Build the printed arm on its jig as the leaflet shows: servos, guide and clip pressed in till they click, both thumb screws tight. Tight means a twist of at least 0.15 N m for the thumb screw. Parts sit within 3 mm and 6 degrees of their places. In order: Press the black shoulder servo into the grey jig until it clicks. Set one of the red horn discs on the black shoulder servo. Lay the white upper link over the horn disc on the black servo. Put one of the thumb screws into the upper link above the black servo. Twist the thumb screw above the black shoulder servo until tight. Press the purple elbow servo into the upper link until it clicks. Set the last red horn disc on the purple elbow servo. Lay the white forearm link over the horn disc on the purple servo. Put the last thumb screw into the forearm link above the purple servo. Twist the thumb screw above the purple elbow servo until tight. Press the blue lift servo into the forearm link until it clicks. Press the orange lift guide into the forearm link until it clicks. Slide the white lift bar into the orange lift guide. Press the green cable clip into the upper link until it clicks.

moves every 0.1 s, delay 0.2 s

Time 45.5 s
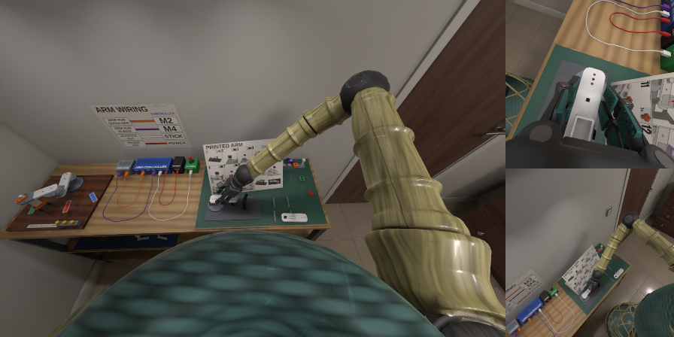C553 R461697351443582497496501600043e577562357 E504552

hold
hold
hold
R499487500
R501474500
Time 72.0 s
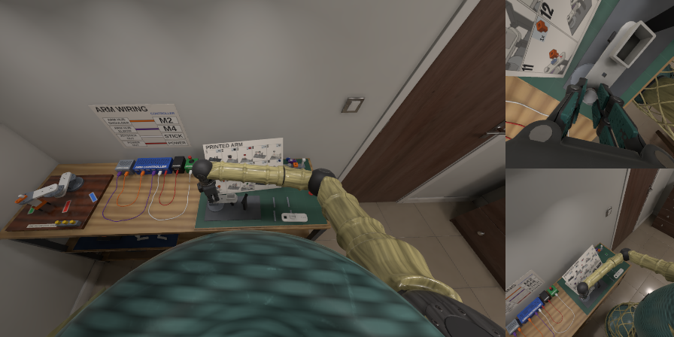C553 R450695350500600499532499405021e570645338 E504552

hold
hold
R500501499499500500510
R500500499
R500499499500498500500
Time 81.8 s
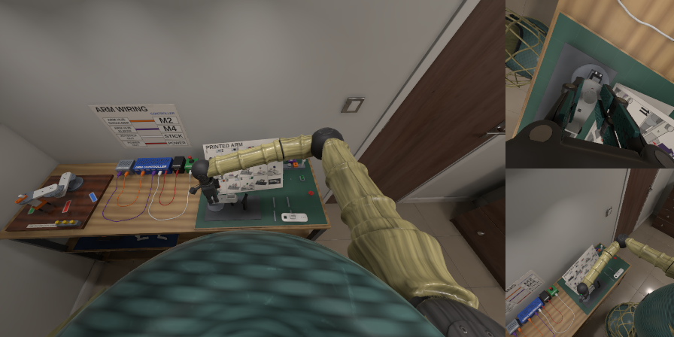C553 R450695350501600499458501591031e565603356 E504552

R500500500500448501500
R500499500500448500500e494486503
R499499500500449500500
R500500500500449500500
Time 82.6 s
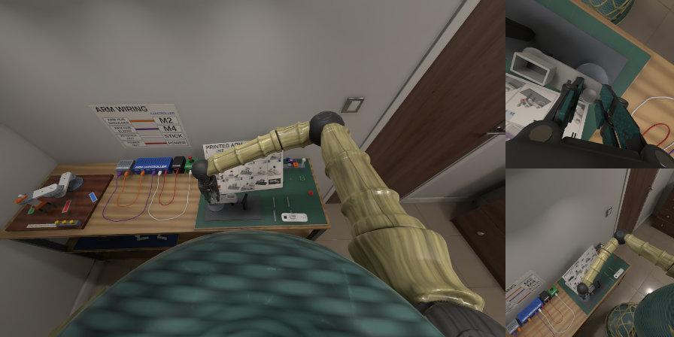C553 R450695350500600500410500457031e561591359 E504552

R500500499499448500500
R500499500499451500500
R500499501500468500500
R500500500500488500500
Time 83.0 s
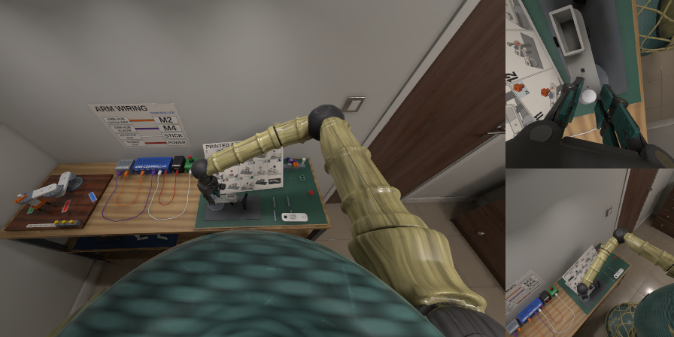C553 R450694350500600499466499406031e559585359 E504552

hold
R500500500500500500488
hold
hold
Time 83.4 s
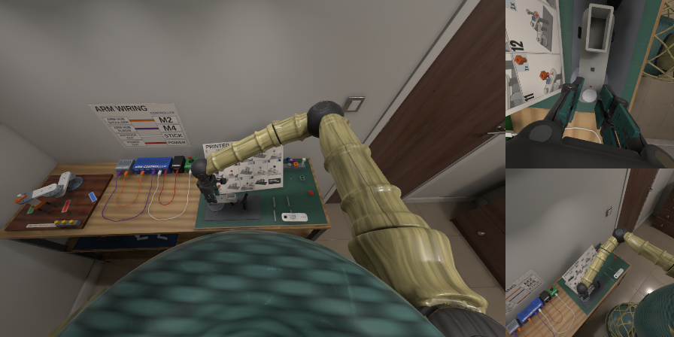C553 R450694350501600499485499401031e558584359 E504552

hold
R499500500500503500500
R500500500500520500500e504507499
R500500500500540500500
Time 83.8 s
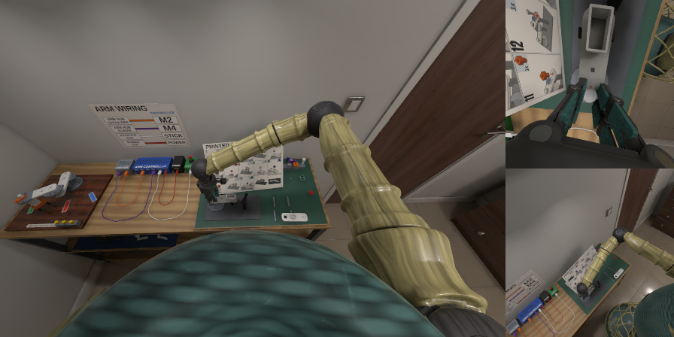C553 R450695350501600499484499401021e558584359 E504552

R500501500500550500500e506511499
R500502499500551500500
R500502499500552500500e506515498
R499502499500552500500
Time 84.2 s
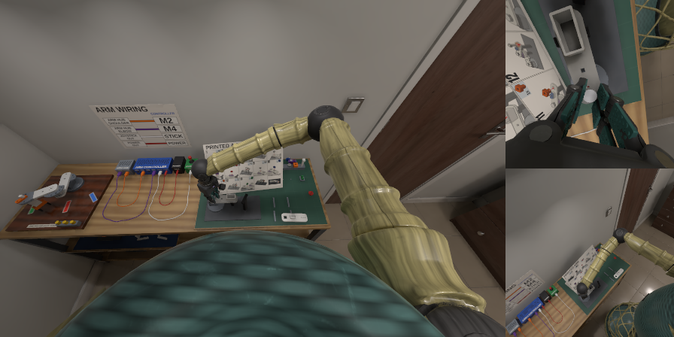C553 R450695350500600499432500427021e560589359 E504552

R500502499500552500500e505516497
R500502500500552500500
R500503500500552500500
R500503500500552499500e505517497
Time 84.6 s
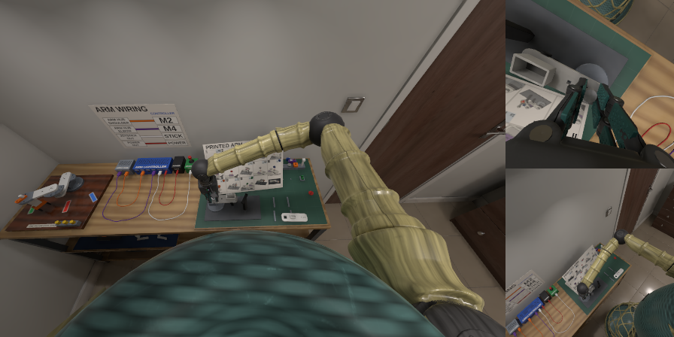C553 R450696350500600500400500497021e563596358 E504552

R499503499500552500500
R499503499500552500500
R499503499500552500500e505518496
R499503500500552500500
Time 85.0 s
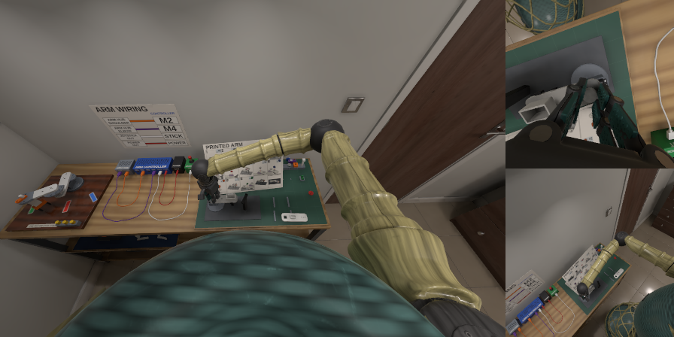C553 R450695350500600500428500569021e565602357 E504552

R499502500500552500500e506521494
R500502500500551500500
R500502500500551500500
R500502500500552500500e505522493
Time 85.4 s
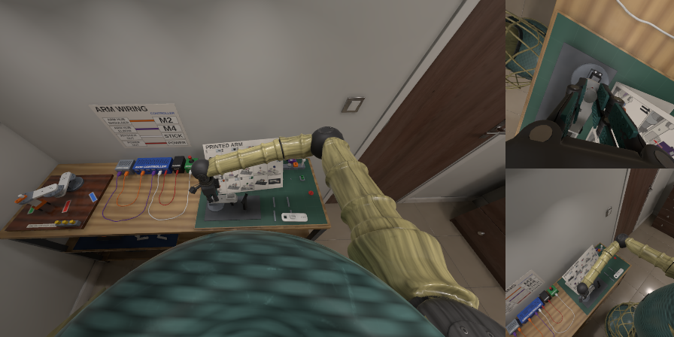C553 R450696350501600499498501600021e567610354 E504552

R500502500500552500500
R500503500500552500500
R500503500500552500500e504523491
R500503500500552500500
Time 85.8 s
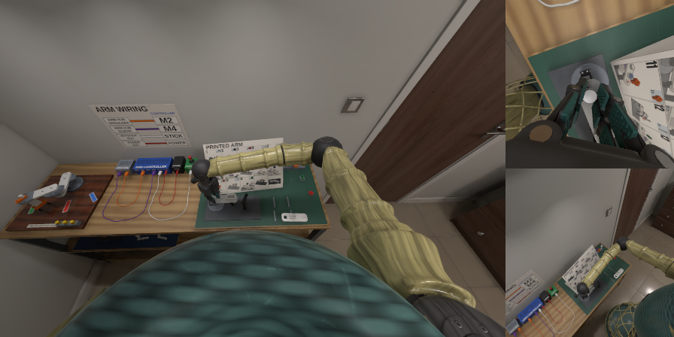C553 R450696350500600499569500572021e569618352 E504552

R500503500500552499500e503525490
R500503500500553499500
R500503500500554500500e502526488
R500503500500554500500
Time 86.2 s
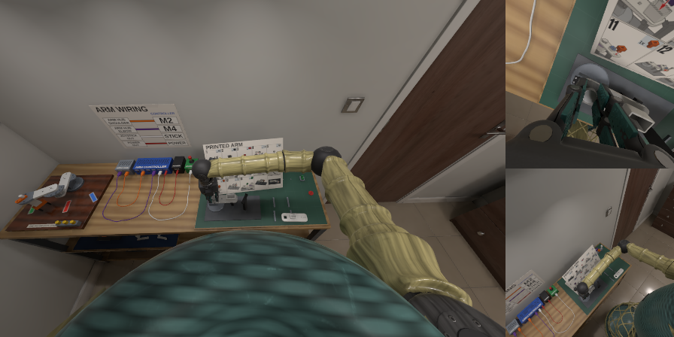C553 R450695350500600499600500501021e570628348 E504552

R500503500500554499500e500528485
R500503499500554499500
R500503499501554499500
R500503499500536500500e499521488
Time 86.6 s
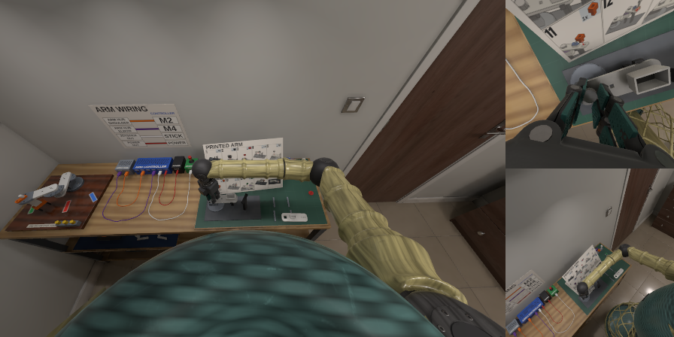C553 R450696350500600499569499428021e570639342 E504552

R500503500500514500500
hold
hold
R500502500
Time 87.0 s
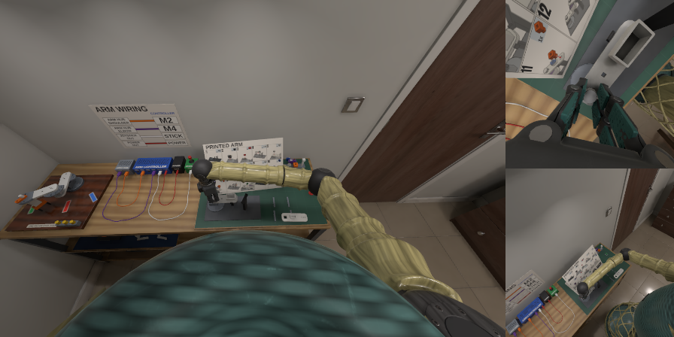C553 R450695350500600499532499405021e570644339 E504552

R500501499500499500510
hold
R500500500500496500500
R500499500500477500500
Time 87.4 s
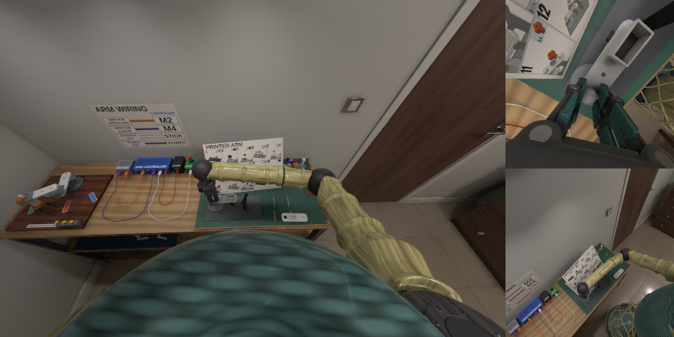C553 R450696350500600499532499405031e570644339 E504552

R500499500500456500500
R500499500499447500500e501474514
R500499500499446500500
R500499500500446501500
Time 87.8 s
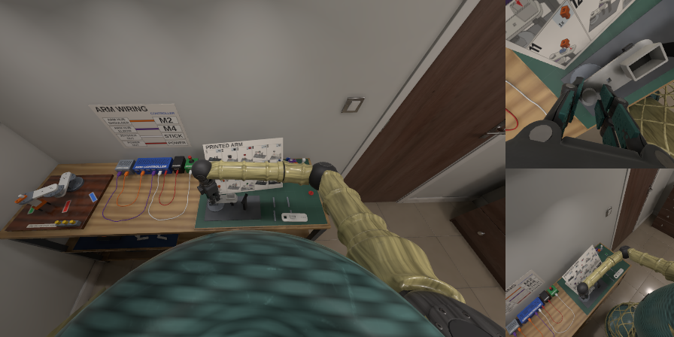C553 R450696350501600499577499436031e570636343 E504552

R500499500500445501500e500476512
R500500500499446500500
R499499500499448500500
R500499500499449501500e498479508
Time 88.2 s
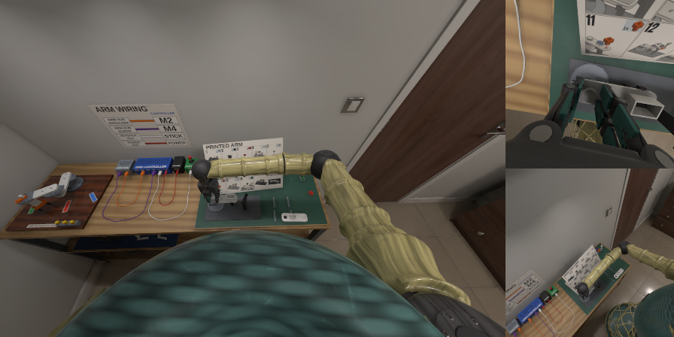C553 R450695350501600499599499513031e570625349 E504552

R500500500500449501500
R500500500500448501500e497481507
R500499500500448500500
R499499499499448500500e496482506
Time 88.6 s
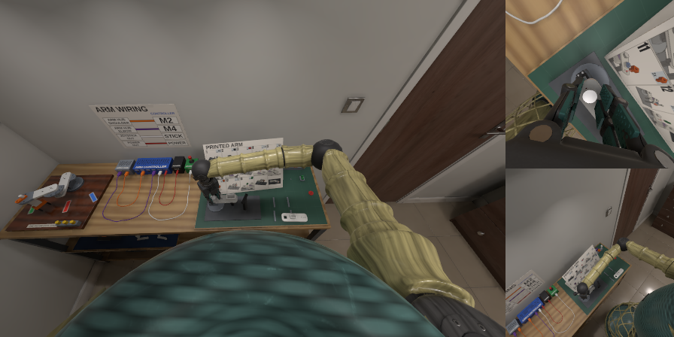C553 R450696350500600500561500579031e568615353 E504552

R499499500499448500500
R500500500500448500500e496483505
R500499501500448501500
R500499500499448501500
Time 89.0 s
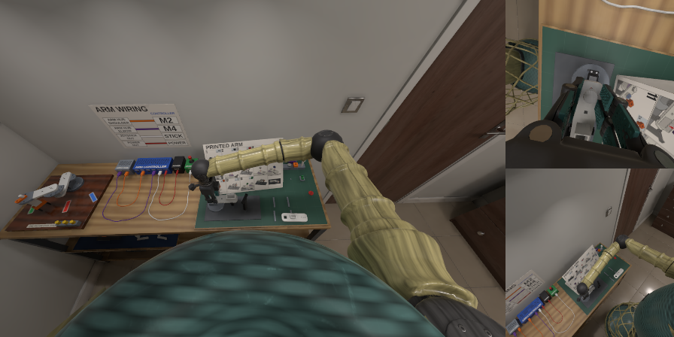C553 R450696350501600500486500599031e566607355 E504552

R500499500500449500500e496484504
R500500500500449500500
R500500499500448500500e495486503
R499499500500448500500
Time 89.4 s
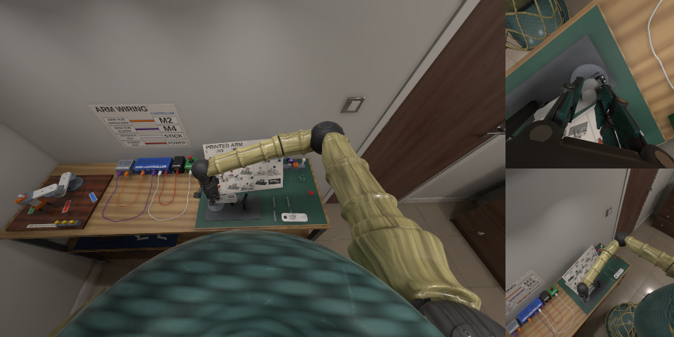C553 R450695350501600500420501560031e564600357 E504552

R500500500500448500500e495488502
R500500500499448500500
R500499500499448500500
R500499500500448501500e496488502
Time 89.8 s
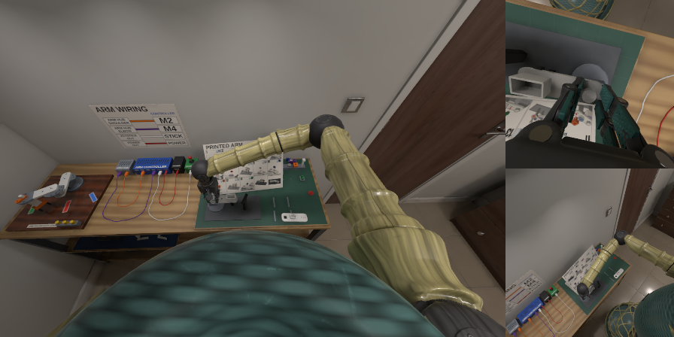C553 R450696350501600499401500486031e562594358 E504552

R499500499500449501500
R500500500500448500500e495491501
R500499500500448500500
R500500500500451500500
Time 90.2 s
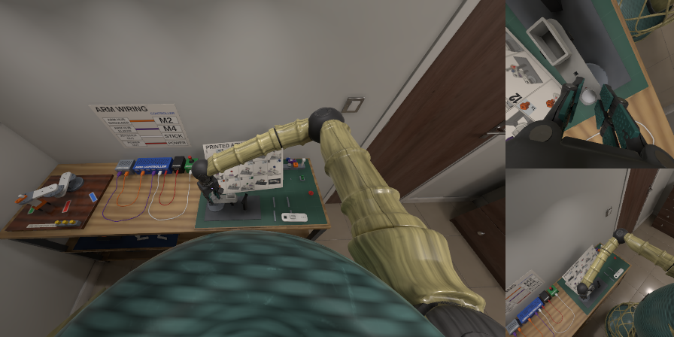C553 R450696350500600499440500420031e560589359 E504552

R500500500500468500500
hold
R500500500500498500500
R500500500500500500489
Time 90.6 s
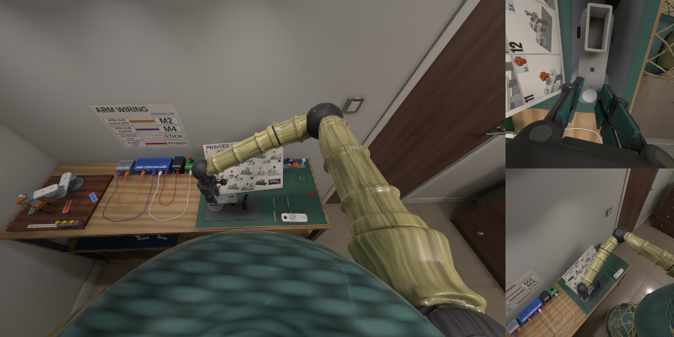C553 R450696350500600499484499401031e558586359 E504552

hold
hold
R500499500500500500497
hold
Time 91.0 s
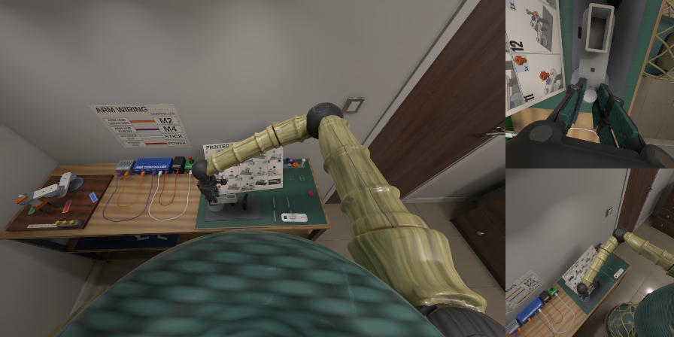C553 R450696350500600499485499401021e558586359 E504552

hold
R500499499500502500500
R500500500500520500500e503506500
R500500500500540500500
R500501500500550500500e506514498
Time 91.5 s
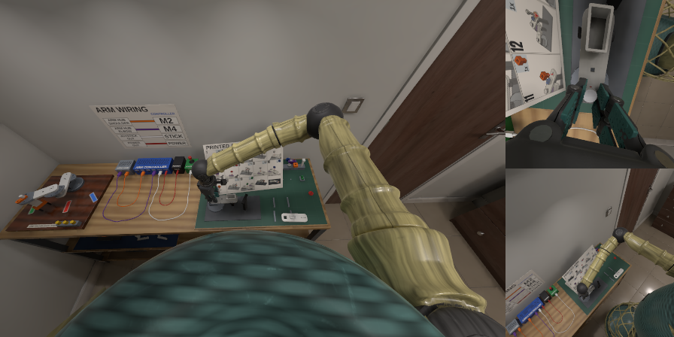C553 R450696350500600499480499402021e559586359 E504552

R500501500500552500500
R500502499500552500500
R500503499500552500500e505515498
R500502499499552500500
